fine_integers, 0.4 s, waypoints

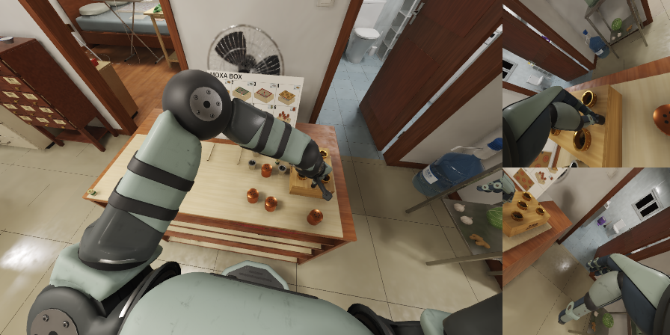R 344 -461 287, 1 0 -100, 100 -4 1, 81, tips 13 -10 103, 18 89 104, 3 90 105, -11 90 102. L 460 -154 109, 1 0 -100, -73 68 0, 0, tips 10 -36 105, 14 -42 105, 6 -36 59, -9 -34 52. Base. Head 11 54. Camera 122 12 614, 57 11 -81, 19 -98 0
34415,-46074,28679,22623,21689,33,8060,1254,-1035,10329,1774,8899,10427,332,8962,10528,-1053,8990,10218,45985,-15399,10878,-12439,28757,-21,0,967,-3571,10450,1405,-4242,10530,553,-3649,5853,-862,-3438,5213,0,0,0,1874,9484

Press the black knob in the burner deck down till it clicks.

34506,-46096,28705,22616,21681,5,8060,1251,-1032,10330,1776,8897,10428,329,8961,10529,-1056,8988,10219,46086,-15308,11568,-12433,28723,-225,6,1295,-4208,10261,1505,-3794,10330,554,-3656,5820,-862,-3438,5272,7,-17,-3,1874,9484
